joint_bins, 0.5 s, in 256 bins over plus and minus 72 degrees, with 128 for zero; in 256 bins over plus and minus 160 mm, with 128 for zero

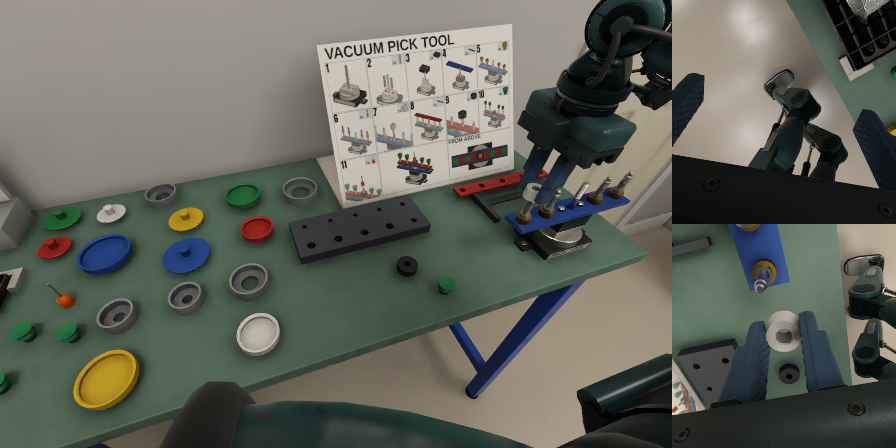R joints 92 84 -78 113 -84 102 -61, 365 -407 160, 0 1 -100, -100 0 0, 23. L joints 89 107 -64 119 -77 112 -120, 252 479 217, 1 1 -100, 70 -71 0, 110. Torso joints 403. Base. Head -18 45. Camera 106 -25 453, 67 -22 -71, -31 -95 0

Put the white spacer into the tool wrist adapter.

126 133 132 97 121 132 91 0 128 128 128 128 128 128 128 255 128 128 128 128 128 128
